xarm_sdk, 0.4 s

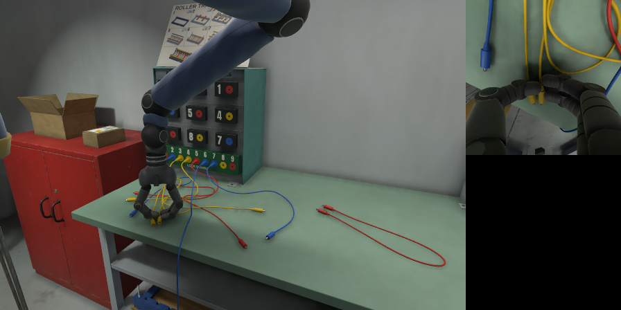R 546 -90 8, -8 -6 -99, 55 -83 1, 1, tips 0 -15 158, 15 6 160, -15 12 160. Base. Camera -42 -608 464, 86 40 -31, 42 -91 1
arm.set_servo_cartesian([545.6, -90.1, 8.1, 179.6, 5.8, 33.5])
arm.set_gripper_position(6)
arm.move_thumb(0.0, -14.8, 158.4)
arm.move_index(15.2, 5.8, 159.5)
arm.move_middle(-15.2, 11.7, 160.1)
base.move(0.0, 0.0, 0.0)

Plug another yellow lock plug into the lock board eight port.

arm.set_servo_cartesian([486.4, -59.4, 31.9, 178.9, 3.2, 4.3])
arm.set_gripper_position(0)
arm.move_thumb(0.0, -10.5, 156.6)
arm.move_index(15.2, 2.5, 157.9)
arm.move_middle(-15.2, 8.0, 159.1)
